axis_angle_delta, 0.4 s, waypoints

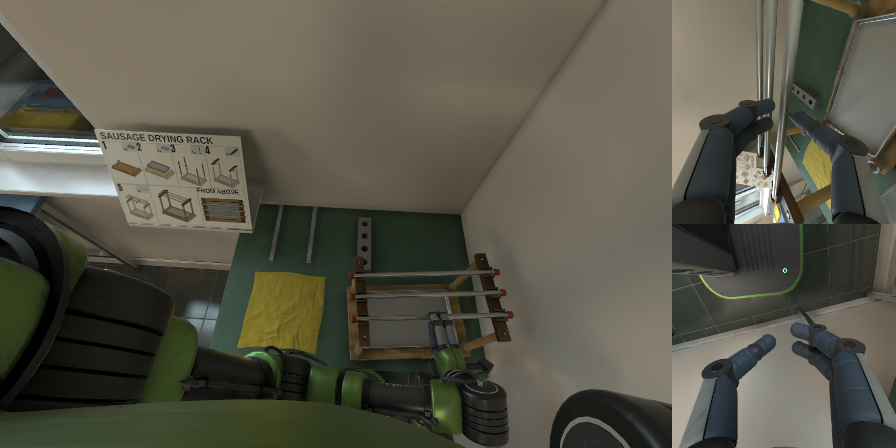R 104 -221 750, 7 0 -100, 100 0 7, 16, tips 0 -18 145, 12 16 146, -12 16 146. L 293 -184 1102, 88 21 -43, -41 -10 -90, 21, tips 0 19 145, 12 -18 146, -12 -19 147. Base. Camera 97 12 1825, 49 10 -86, 20 -98 0

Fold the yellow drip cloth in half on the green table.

right position: 0.0 0.0 0.0; gripper: 1.6; index: 0.0 0.0 0.0; middle: 0.0 0.0 0.0
left position: -2.7 -0.7 5.1; gripper: 2.4; thumb: 0.0 0.1 0.0; index: 0.0 -0.2 0.0; middle: 0.0 -0.1 0.0
base: 0.0 0.0 0.0
